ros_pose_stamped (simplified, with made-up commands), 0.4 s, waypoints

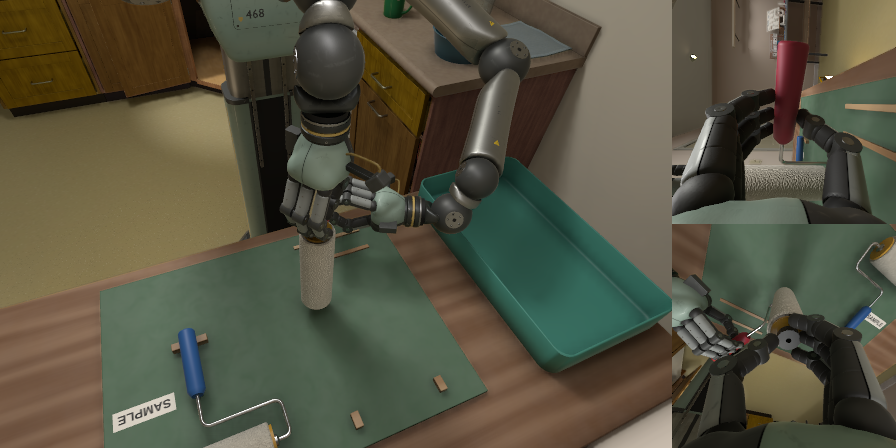R 567 -80 242, 3 -4 -100, 57 -82 5, 21, tips 0 -15 142, 23 14 145, 0 24 147, -23 15 144. L 443 -20 126, -45 -89 -5, 3 4 -100, 21, tips 0 22 144, 23 -17 146, 0 -17 146, -23 -17 146. Base. Camera 949 -224 677, -62 27 -74, 37 93 3
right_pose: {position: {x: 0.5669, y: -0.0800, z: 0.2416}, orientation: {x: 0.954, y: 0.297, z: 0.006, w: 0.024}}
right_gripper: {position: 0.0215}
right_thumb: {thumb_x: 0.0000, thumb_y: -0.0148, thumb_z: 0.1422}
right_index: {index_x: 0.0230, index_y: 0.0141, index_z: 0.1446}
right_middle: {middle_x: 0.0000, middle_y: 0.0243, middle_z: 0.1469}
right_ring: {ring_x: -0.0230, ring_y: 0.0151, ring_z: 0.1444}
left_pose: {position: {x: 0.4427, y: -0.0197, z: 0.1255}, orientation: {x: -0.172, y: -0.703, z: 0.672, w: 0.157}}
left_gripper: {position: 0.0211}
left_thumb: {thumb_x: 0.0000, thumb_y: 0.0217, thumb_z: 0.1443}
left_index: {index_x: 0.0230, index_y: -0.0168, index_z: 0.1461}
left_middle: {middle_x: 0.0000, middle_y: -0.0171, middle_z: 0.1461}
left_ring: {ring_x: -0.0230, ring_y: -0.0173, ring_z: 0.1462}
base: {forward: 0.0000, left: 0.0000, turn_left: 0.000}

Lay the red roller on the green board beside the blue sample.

right_pose: {position: {x: 0.5682, y: -0.0786, z: 0.2407}, orientation: {x: 0.998, y: -0.062, z: 0.001, w: 0.026}}
right_gripper: {position: 0.0065}
right_thumb: {thumb_x: 0.0000, thumb_y: -0.0067, thumb_z: 0.1404}
right_index: {index_x: 0.0230, index_y: 0.0114, index_z: 0.1445}
right_middle: {middle_x: 0.0000, middle_y: 0.0093, middle_z: 0.1439}
right_ring: {ring_x: -0.0230, ring_y: 0.0122, ring_z: 0.1443}
left_pose: {position: {x: 0.4430, y: -0.0197, z: 0.1258}, orientation: {x: -0.168, y: -0.703, z: 0.671, w: 0.162}}
left_gripper: {position: 0.0068}
left_thumb: {thumb_x: 0.0000, thumb_y: -0.0095, thumb_z: 0.1283}
left_index: {index_x: 0.0230, index_y: -0.0007, index_z: 0.1400}
left_middle: {middle_x: 0.0000, middle_y: 0.0011, middle_z: 0.1388}
left_ring: {ring_x: -0.0230, ring_y: 0.0016, ring_z: 0.1384}
base: {forward: 0.0001, left: 0.0003, turn_left: 0.001}
